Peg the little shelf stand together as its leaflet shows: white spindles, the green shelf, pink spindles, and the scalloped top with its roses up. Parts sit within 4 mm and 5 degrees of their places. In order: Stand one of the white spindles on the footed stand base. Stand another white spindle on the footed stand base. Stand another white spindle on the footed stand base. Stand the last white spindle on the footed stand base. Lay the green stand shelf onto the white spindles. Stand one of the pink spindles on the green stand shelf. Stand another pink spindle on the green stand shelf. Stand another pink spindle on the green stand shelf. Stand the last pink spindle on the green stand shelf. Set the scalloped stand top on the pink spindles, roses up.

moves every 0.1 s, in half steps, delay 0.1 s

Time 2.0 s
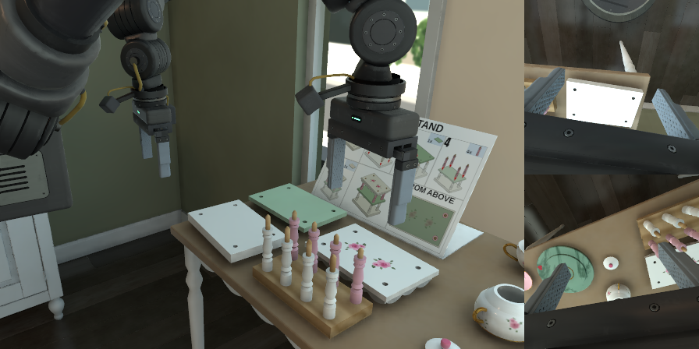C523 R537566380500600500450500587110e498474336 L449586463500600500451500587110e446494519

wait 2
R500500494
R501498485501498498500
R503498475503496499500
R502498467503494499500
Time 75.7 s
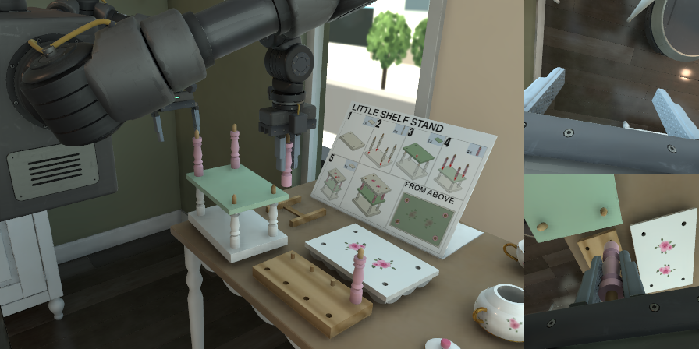C523 R515588469501600500584499554021e530496414 L441604567512598484421500439110e374517580

R487498520
hold
hold
hold
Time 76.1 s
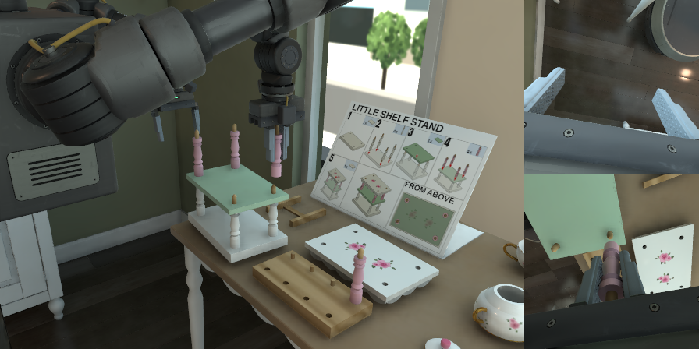C523 R511586475501600500584499554021e527495420 L441604567512598484421500439110e374517580

hold
R498508504
R495516504
R493524508
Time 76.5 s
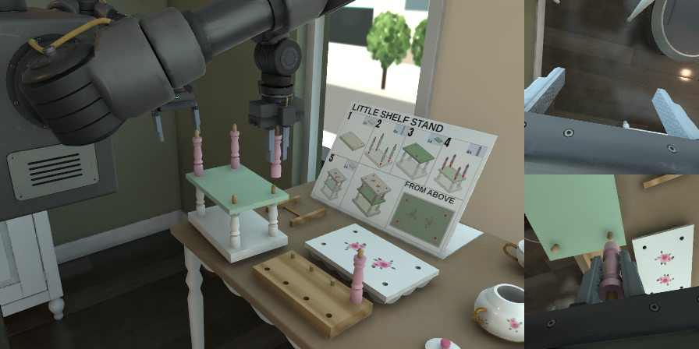C523 R511587475501600500584499554021e527496420 L441604567512598484421500439110e374517580

R493526508
R496524507
R499522502
R500522500
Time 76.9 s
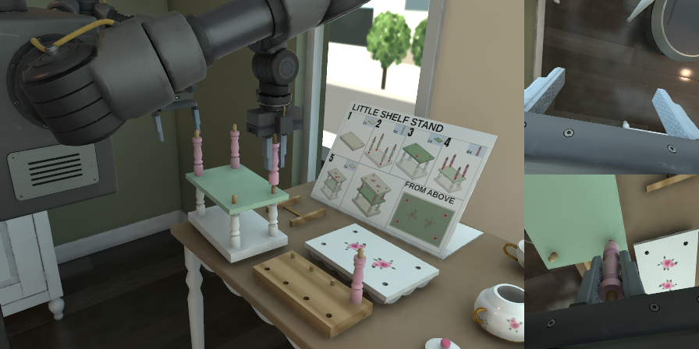C523 R510592477501600500584499554021e528499423 L441604567512598484421500439110e374517580

R499524497
R500524500
R500520500
R500512500
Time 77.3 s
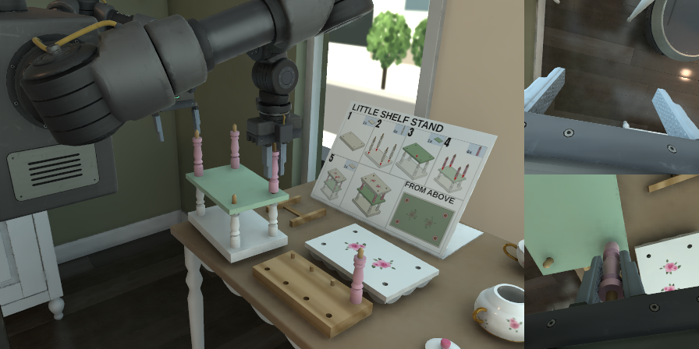C523 R510597476501600500584499554021e528502424 L441604567512598484421500439110e374517580

hold
hold
R500504500499502502517
hold
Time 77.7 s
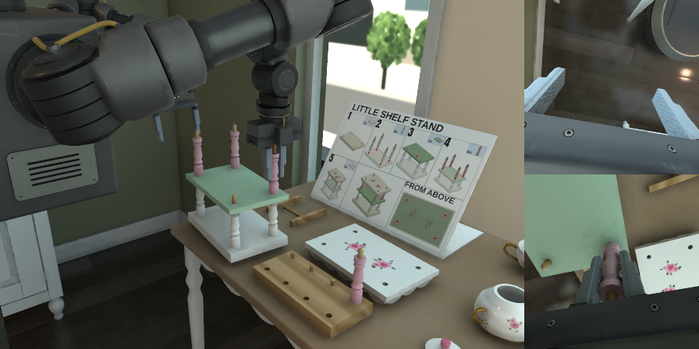C523 R510598476501600500584499554021e528503424 L441604567512598484421500439110e374517580

R500504500500500500500
hold
hold
hold
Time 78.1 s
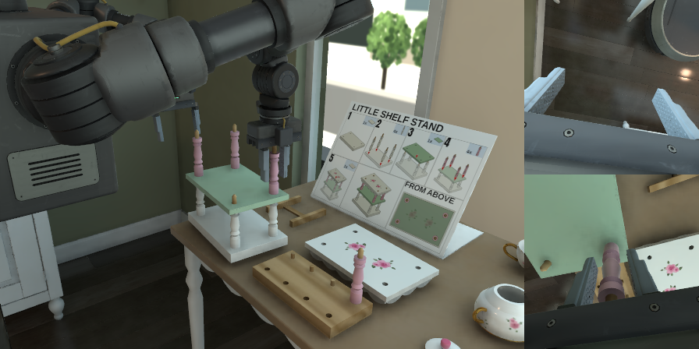C523 R510598477501600500584500554038e529504424 L441604567512598484421500439110e374517580

R499490497
R501476498
R500452500
R500428500
